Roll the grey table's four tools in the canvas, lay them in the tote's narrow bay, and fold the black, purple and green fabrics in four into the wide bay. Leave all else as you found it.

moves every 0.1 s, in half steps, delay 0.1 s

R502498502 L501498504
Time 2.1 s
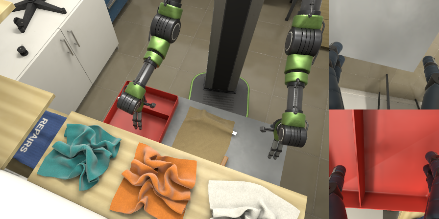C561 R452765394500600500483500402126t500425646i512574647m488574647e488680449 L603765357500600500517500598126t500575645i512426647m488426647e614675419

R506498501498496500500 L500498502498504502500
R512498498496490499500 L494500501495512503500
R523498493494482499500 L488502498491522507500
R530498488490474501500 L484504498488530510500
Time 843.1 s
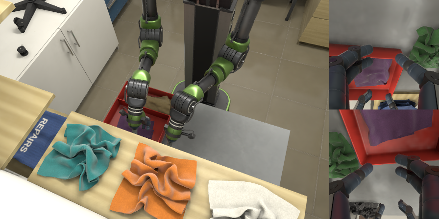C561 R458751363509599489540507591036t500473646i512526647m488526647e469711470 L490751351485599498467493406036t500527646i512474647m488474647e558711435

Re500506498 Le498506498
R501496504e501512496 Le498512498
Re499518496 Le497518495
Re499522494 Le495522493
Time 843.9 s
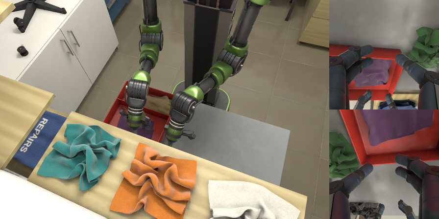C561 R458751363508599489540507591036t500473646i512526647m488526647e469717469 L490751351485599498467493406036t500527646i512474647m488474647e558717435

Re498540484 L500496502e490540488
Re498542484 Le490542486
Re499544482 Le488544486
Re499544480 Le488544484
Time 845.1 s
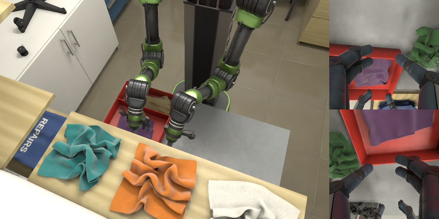C561 R458751363508599489540507591036t500473646i512526647m488526647e468740460 L490751351485599498467493406036t500527646i512474647m488474647e552739428

Re498538473 L502500502e485538480
Re498532475 Le485532480
R502500502e499526480 Le488526484
Re498520484 Le490518486
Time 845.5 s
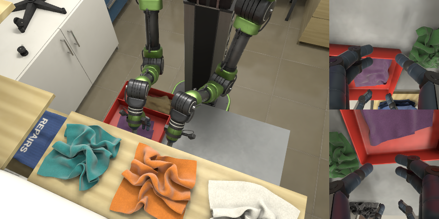C561 R458751363508599489540507591036t500473646i512526647m488526647e467746456 L490751351485599498467493406036t500527646i512474647m488474647e549746424

L500500502
Re499510490 Le495510491
hold
hold
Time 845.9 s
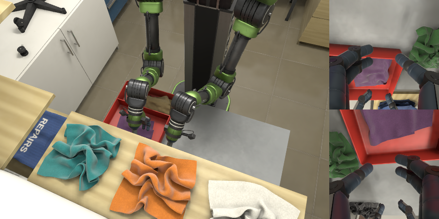C561 R458751363508599489540507591036t500473646i512526647m488526647e467749454 L490751351485599498467493406036t500527646i512474647m488474647e548749423

hold
hold
R495508495495500503500 L501506494494500501500
R490514488489502506500 L500514488488498500500
R485524480482502512500 L497524479480498501500
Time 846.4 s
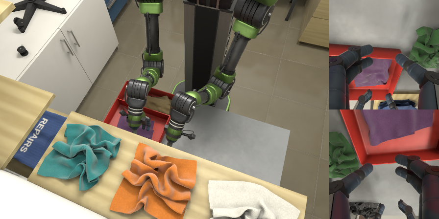C561 R458751363508599488540508591036t500473646i512526647m488526647e467750454 L490751351484599497467492406036t500527646i512474647m488474647e548750422

R480530471476502515500 L494530473475496502500
R477536464473502518500 L493536467471496502500
R473538462473502518500 L493540465471496502500
R470538455475502517500 L490542458473498502500
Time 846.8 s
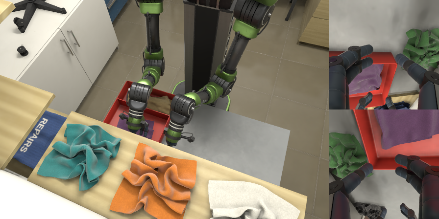C561 R454756357500597476540522589036t500473646i512526647m488526647e468752459 L489756346484597484469479407036t500527646i512474647m488474647e550752427

R467534449478502515500 L487542454478498501500
R466532442482502512500 L483540449484500500500
R467528438485502508500 L484540447488500500500
R469524435489502506500 L482538445
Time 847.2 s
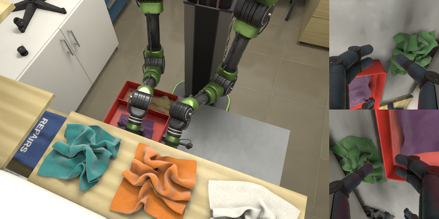C561 R448763348491593464538537585036t500473646i512526647m488526647e468753462 L487764337484594471470467410036t500527646i512474647m488474647e552753429

R471520437491500505500 L484536447494500499500
R477516448493500503500 L486528456494502499500
R484510461 L491522468
R493504479 L494512483
